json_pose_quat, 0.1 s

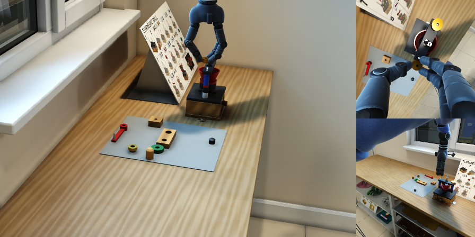R 763 -218 217, -3 -1 -100, -87 -49 3, 15, tips 0 -19 176, 15 19 178, -15 19 177. Base. Camera 261 1483 814, 29 -86 -42, -94 -35 6
{"arm": {"position": [0.763, -0.218, 0.217], "rotation": [0.013, 0.863, -0.506, -0.008], "gripper": 0.015, "thumb": [0.000, -0.019, 0.176], "index": [0.015, 0.019, 0.178], "middle": [-0.015, 0.019, 0.177]}, "base": [0.000, 0.000, 0.000]}

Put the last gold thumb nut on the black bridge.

{"arm": {"position": [0.759, -0.226, 0.217], "rotation": [0.015, 0.894, -0.448, -0.008], "gripper": 0.001, "thumb": [0.000, -0.009, 0.173], "index": [0.015, 0.010, 0.175], "middle": [-0.015, 0.012, 0.175]}}
